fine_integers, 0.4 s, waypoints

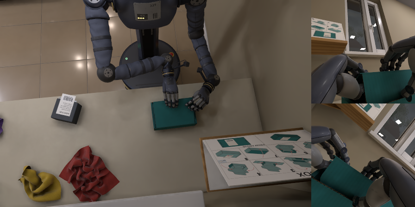R 510 99 108, 68 2 -74, 74 3 68, 50, tips 14 14 125, 21 78 125, 4 80 125, -13 78 122, -27 78 109. L 536 168 115, 52 -81 -27, -47 -1 -88, 1, tips 14 -37 124, 25 -52 125, 4 -54 122, -12 -55 120, -28 -52 109. Base. Camera 801 -30 1279, -24 2 -97, 10 100 0
51006,9865,10753,17599,18248,7103,5034,1384,1391,12467,2055,7841,12499,409,8009,12542,-1267,7760,12169,-2727,7770,10916,53633,16819,11481,-11461,21420,-18387,117,1401,-3714,12379,2518,-5229,12508,446,-5433,12223,-1214,-5537,11967,-2779,-5241,10911,0,0,0

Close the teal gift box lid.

51132,9831,10657,17628,18237,7061,4891,1448,1485,12493,2091,7768,12492,405,8018,12475,-1261,7712,12128,-2735,7820,10930,53644,16775,11503,-11478,21448,-18408,0,1796,-6511,11183,1952,-3599,11726,470,-4675,11771,-1169,-5065,11747,-2779,-5235,10911,2,4,0
